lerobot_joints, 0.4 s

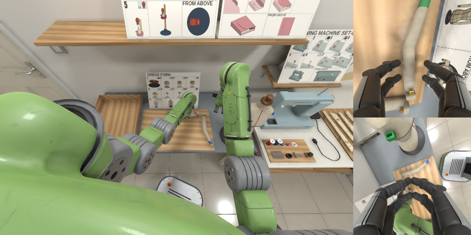R joints -24 -5 89 35 119 140 -36, 534 -27 1133, 20 -5 -98, -98 -6 -19, 0, tips 18 -8 146, 18 5 146, -18 7 145, -18 -6 146. L joints -5 23 21 35 15 -78 -124, 636 180 825, 22 9 -97, 86 44 24, 47, tips 18 32 147, 18 -31 147, -18 -31 147, -18 31 146. Torso joints 833. Base. Camera 96 27 1664, 48 21 -85, 40 -92 0
{"right_j1.pos": -24.4, "right_j2.pos": -5.3, "right_j3.pos": 88.6, "right_j4.pos": 35.1, "right_j5.pos": 118.6, "right_j6.pos": 139.7, "right_j7.pos": -35.8, "right_grip.pos": 0, "right_thumb_x.pos": 18.4, "right_thumb_y.pos": -8.1, "right_thumb_z.pos": 145.6, "right_index_x.pos": 18.4, "right_index_y.pos": 4.9, "right_index_z.pos": 146.0, "right_middle_x.pos": -18.4, "right_middle_y.pos": 7.1, "right_middle_z.pos": 145.4, "right_ring_x.pos": -18.4, "right_ring_y.pos": -5.9, "right_ring_z.pos": 145.7, "left_j1.pos": -4.8, "left_j2.pos": 23.1, "left_j3.pos": 20.5, "left_j4.pos": 34.8, "left_j5.pos": 14.9, "left_j6.pos": -77.8, "left_j7.pos": -124.2, "left_grip.pos": 37, "left_thumb_x.pos": 18.4, "left_thumb_y.pos": 31.8, "left_thumb_z.pos": 146.8, "left_index_x.pos": 18.4, "left_index_y.pos": -31.4, "left_index_z.pos": 146.5, "left_middle_x.pos": -18.4, "left_middle_y.pos": -31.2, "left_middle_z.pos": 146.8, "left_ring_x.pos": -18.4, "left_ring_y.pos": 31.1, "left_ring_z.pos": 146.4, "t1.pos": 832.6, "forward.pos": 0.0, "left.pos": 0.0, "turn_left.pos": 0.0}

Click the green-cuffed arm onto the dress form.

{"right_j1.pos": -24.5, "right_j2.pos": -5.5, "right_j3.pos": 88.7, "right_j4.pos": 35.1, "right_j5.pos": 118.5, "right_j6.pos": 139.8, "right_j7.pos": -35.9, "right_grip.pos": 0, "right_thumb_x.pos": 18.4, "right_thumb_y.pos": -8.1, "right_thumb_z.pos": 146.6, "right_index_x.pos": 18.4, "right_index_y.pos": 6.9, "right_index_z.pos": 147.0, "right_middle_x.pos": -18.4, "right_middle_y.pos": 8.0, "right_middle_z.pos": 146.3, "right_ring_x.pos": -18.4, "right_ring_y.pos": -8.0, "right_ring_z.pos": 146.6, "left_j1.pos": -4.5, "left_j2.pos": 32.6, "left_j3.pos": 9.9, "left_j4.pos": 26.7, "left_j5.pos": 11.3, "left_j6.pos": -67.1, "left_j7.pos": -127.1, "left_grip.pos": 37, "left_thumb_x.pos": 18.4, "left_thumb_y.pos": 31.8, "left_thumb_z.pos": 146.8, "left_index_x.pos": 18.4, "left_index_y.pos": -31.7, "left_index_z.pos": 146.6, "left_middle_x.pos": -18.4, "left_middle_y.pos": -31.6, "left_middle_z.pos": 146.9, "left_ring_x.pos": -18.4, "left_ring_y.pos": 31.5, "left_ring_z.pos": 146.4, "t1.pos": 832.6, "forward.pos": 0.0, "left.pos": 0.1, "turn_left.pos": 0.0}
